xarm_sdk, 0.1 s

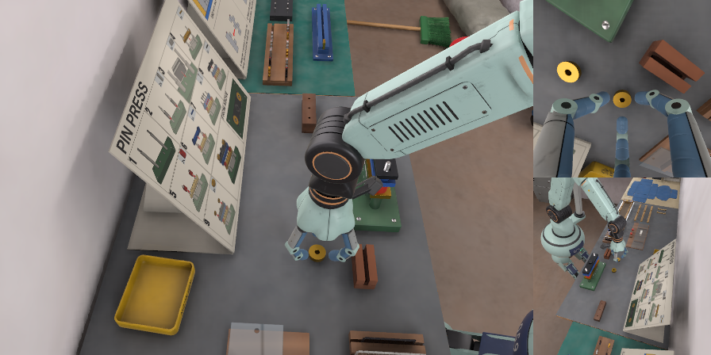R 422 25 36, 1 0 -100, -37 93 0, 42, tips 0 -29 146, 25 15 146, -25 14 147. Base. Camera 356 408 689, 25 -58 -78, -92 -39 0
arm.set_servo_cartesian([421.7, 25.1, 36.1, -180.0, 0.6, -158.2])
arm.set_gripper_position(250)
arm.move_thumb(0.0, -28.8, 146.3)
arm.move_index(25.3, 14.8, 146.1)
arm.move_middle(-24.6, 14.4, 146.6)
base.move(0.0, 0.0, 0.0)

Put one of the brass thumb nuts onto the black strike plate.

arm.set_servo_cartesian([421.0, 25.1, 31.1, -180.0, 0.5, -158.2])
arm.move_index(25.4, 14.9, 146.1)
arm.move_middle(-24.7, 14.6, 146.6)
